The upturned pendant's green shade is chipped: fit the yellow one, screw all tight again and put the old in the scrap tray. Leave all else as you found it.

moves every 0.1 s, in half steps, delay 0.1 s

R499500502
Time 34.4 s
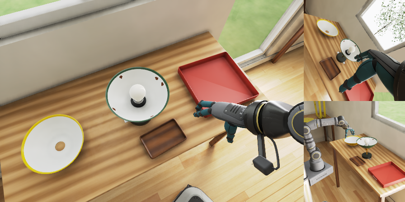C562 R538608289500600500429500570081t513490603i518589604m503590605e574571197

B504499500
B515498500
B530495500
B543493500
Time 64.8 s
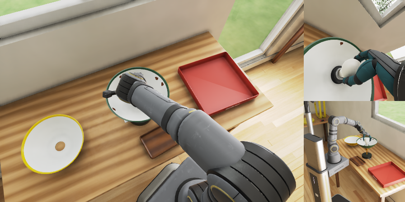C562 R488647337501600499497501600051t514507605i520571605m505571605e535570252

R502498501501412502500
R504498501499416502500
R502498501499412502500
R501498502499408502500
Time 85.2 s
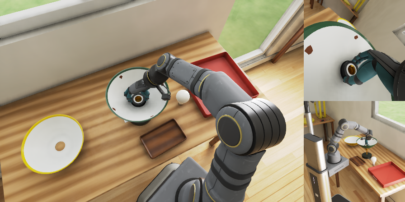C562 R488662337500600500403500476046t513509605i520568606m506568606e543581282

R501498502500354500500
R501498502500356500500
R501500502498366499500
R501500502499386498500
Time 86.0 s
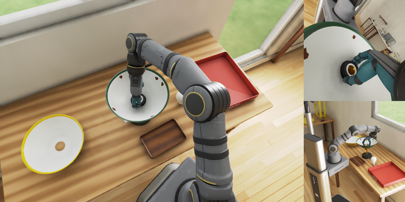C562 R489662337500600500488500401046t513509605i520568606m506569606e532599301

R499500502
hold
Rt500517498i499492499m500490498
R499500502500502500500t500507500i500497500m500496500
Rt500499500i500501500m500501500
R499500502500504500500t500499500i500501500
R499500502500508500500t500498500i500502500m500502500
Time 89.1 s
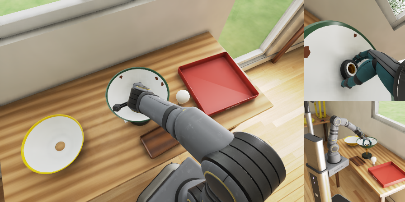C562 R489662337500600499508501600066t513500605i520578606m506578606e530572261

R499500502501640498500
R500500500501644498500
R500500500499646498500
R498502499498646499500
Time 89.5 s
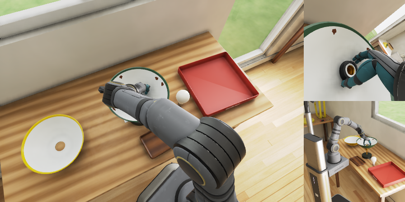C562 R489662337500600500576500564066t513500605i520578606m506578606e518578271

R498502499498646499500
R499502498500636500500
R501502498500616500500e475558562
R500500500498588499500
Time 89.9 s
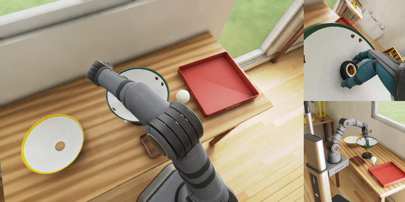C562 R489662337500600501599500487066t513500605i520578606m506578606e509589282

R500500500498552499500
hold
hold
hold
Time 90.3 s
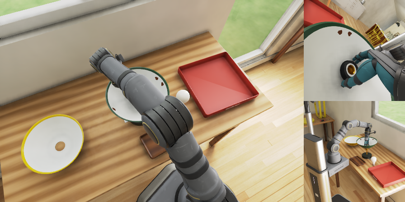C562 R488662337500600500591500458066t513500605i520578606m506578606e508593286

hold
R501500502t500504500i500497500m500496500
R501500502499496502500t500509500i500492500m500491500
R501500502499482502500t499511500i500490500m500489500
R502498501500460500500t499511500i500490500m500488500
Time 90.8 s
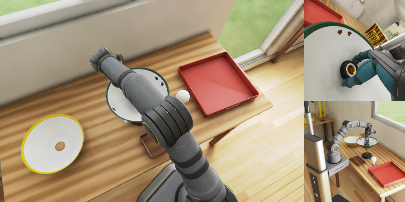C562 R489662337500600500591500459056t513505605i520574606m506573606e509592286

R500498500500424500500t500505500i500491500m500494499
R500500500502390501500t500503500i500501500m500497499
R500500500500366500500t500512499i499499499m500495498
R500498500500356500500t501520497i499495499m500491497
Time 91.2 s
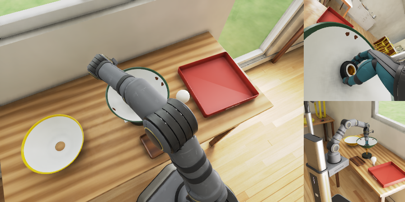C562 R489662337500600500600500503049t513507605i520569606m505569606e512585278

R500498500500354500500t500521497i499493499
R500498500500356500500t500522496i499491499m500487497
R502498501500356500500
R502498501500358500500
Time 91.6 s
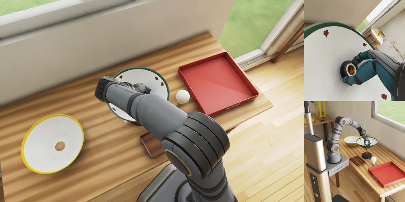C562 R488662337500600500565500576047t514509605i520568605m505570605e523575266

R502498499500370500500
R502498499500386500500
R502500499500402500500
R502500501499418502500t498520497i500490499
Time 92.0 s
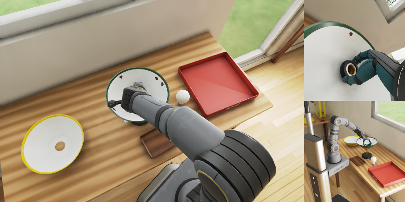C562 R488662337501600499496501600047t515510604i520569605m506570605e532572258

R502500501499432502500
R504500501499442502500
R504500501500446500500
R504500501500448500500
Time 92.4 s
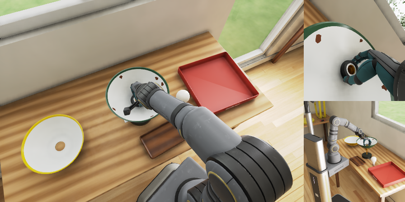C562 R488662337500600500457500590047t514510604i521569605m506571605e534571258

R503500503498442499500e515502523
R503500503498428501500
R501498502498414501500e528510551
R501498502499398504500
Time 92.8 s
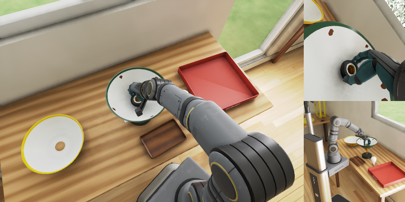C562 R489662337502600500428501569047t514510604i521569605m506571605e537572262

R501498502499382502500
R501498502498368501500
R501498502498358501500
R501498502498356501500
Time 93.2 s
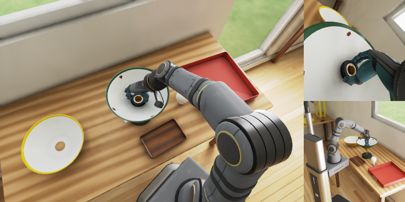C562 R488661337501600501400501508047t513510605i521569605m506570605e542577277

R501498502498354499500
R501498502500354500500
R501498502498354499500
R501498502498366499500
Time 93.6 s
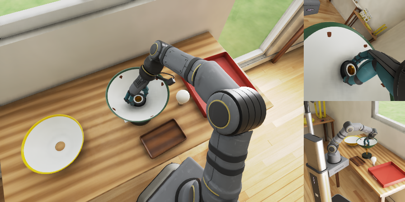C562 R489661337500600501428501430047t513509605i521569605m506570605e539590294

R501498502499386498500
R501498502501416498500
R501498502500452500500
R501500502500478500500
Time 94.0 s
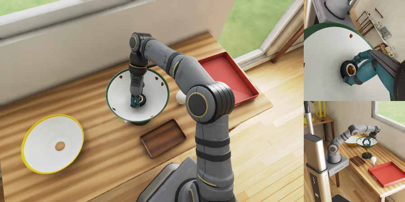C562 R489661337500600501483500401047t513510605i521569605m506570605e532598300

hold
hold
hold
R499498502500502500500t500511499i499495500m499492499
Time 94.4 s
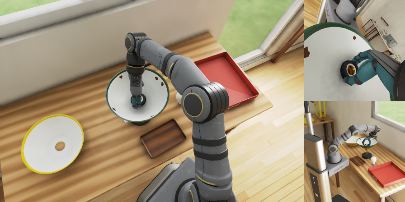C562 R489661337500600500489500401047t513510605i521569605m506570605e532598300

Rt500501500i500499500m500499500
R499500502500504500500t500499500i500501500m500501500
R499500502500508500500t500498500i500501500m500502500
R500500500501522498500t500498500i500502500m500502500
R500500500500540500500t500497500i500502500m500503500
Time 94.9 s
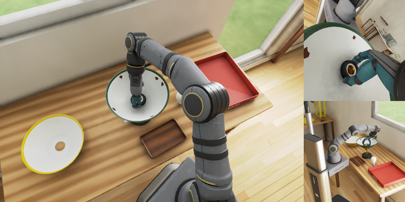C562 R489661337500600500486500401051t513508605i521571605m506572606e532598300

R500498500500576500500t500492500i500508500m500508500
R502498501500610500500t500493500i500507500m500506500
R502498501500632500500t500495500m500503500
R502498501500642500500i499501500
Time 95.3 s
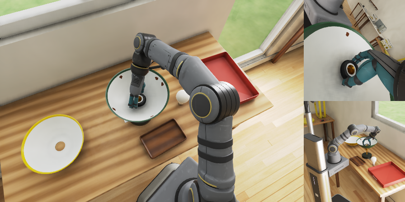C562 R489661337500600501444501417065t513501605i521578605m506579606e539590294

R500498500499644502500
R500500500499646502500
R502500501499646502500
R502500501500644500500
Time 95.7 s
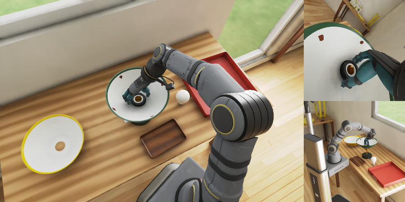C562 R488661337500600500401500486066t513500605i520578605m506578606e542578278

R502500501500638500500t500501500
R502500501501630498500
R502500501502610501500
R499498502502586501500
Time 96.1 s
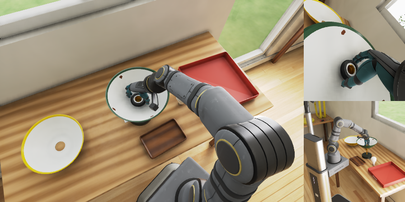C562 R489662337501600499421502561065t513501605i520578605m506578606e537572262

R498498501502568501500
R498498501502558501500
R498498499502554501500
R498498499500558500500
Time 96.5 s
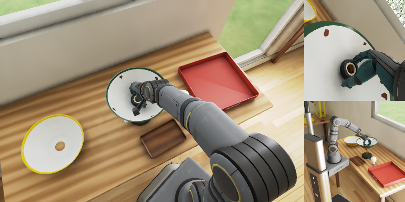C562 R489662337501600499451501587065t513501605i520578605m506578606e535571258

R499498502500564500500
R499498504500572500500
R500498506502578501500
R501498504502594501500
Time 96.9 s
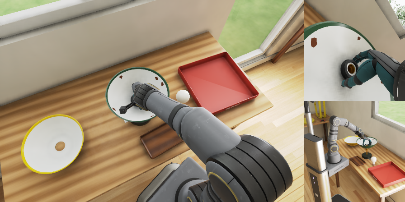C562 R489662337500600498486502599065t513501605i520578605m506578606e532571259

R501498504502614499500
R499498502502632499500
R499498502502642499500e430536568
R500500500501644498500
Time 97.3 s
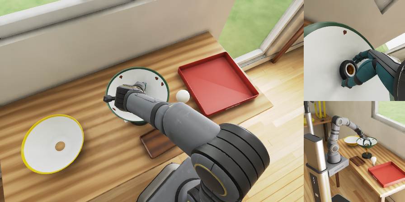C562 R489661337500600499549501587065t513501605i520578605m506578606e525575267

R498502499501644498500
R499502498498644499500
R498502499498646499500
R500502500498632499500
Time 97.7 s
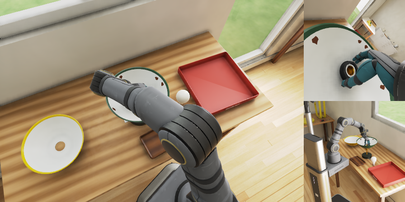C562 R489661337499600500598500521065t513501605i520578605m506578606e513585279

R500502500498610499500
R500500500500576500500
hold
R500498500500516500500
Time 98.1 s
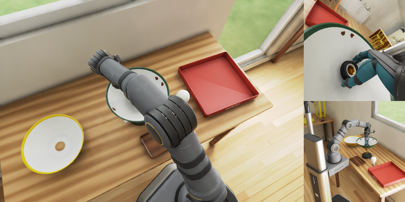C562 R489661337500600500592500461065t513501605i520578605m506578606e510592286

hold
hold
hold
R502500501t500505500i500494500m499494500
R500500500500496500500t500511500i500489500m499489500
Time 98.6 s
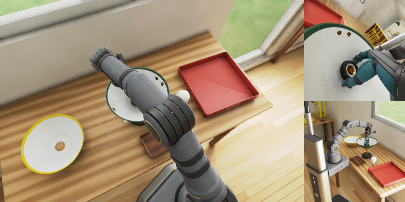C562 R489661337500600500591500458063t513501605i520577605m506577606e510592286

R500500500500482500500t500511500i500489500m500489500
R500500500500462500500t500511500i500490500m500489500
R500500500500426500500t500499500i501500500m500499500
R500500500500392500500t500507500i500498500m500496499e529448452
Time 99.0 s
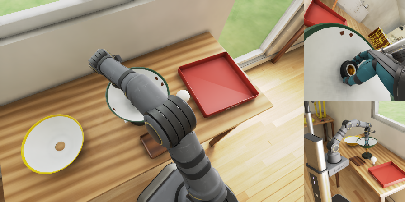C562 R489661337500600500597500476048t513508605i520568606m505569606e510590284

R500500500500370500500t500516498i499494499m500493498
R500498500500360500500t500522497i499491499m500490497
R500498500500358500500
R500498500500358500500t500522496i499490499m500488497
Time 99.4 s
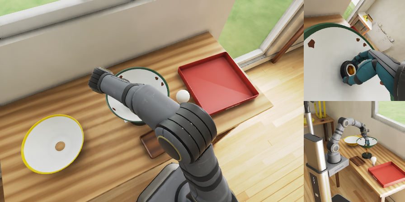C562 R488661337500600500586500551047t514509605i520568605m505569605e518579273

R502498499500358500500
R502498499500360500500
R502498499500366500500
R502500499500376500500
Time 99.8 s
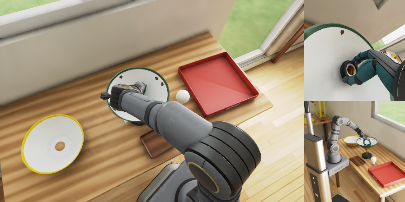C562 R488661337500600499523501597046t514509605i520568605m505569605e529572261

R502500499500392500500
R504500499500414500500
R504500501500432500500t499519497m500486497
R504500501500444500500
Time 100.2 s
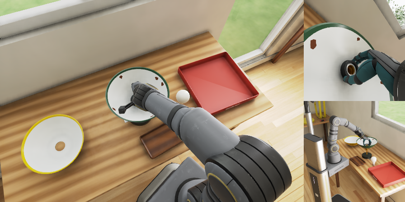C562 R488661337501600500467500595046t514510604i520569605m505570605e534571257

R504500501500448500500
R504500501498444499500
R503500503498438501500
R503500503498430501500
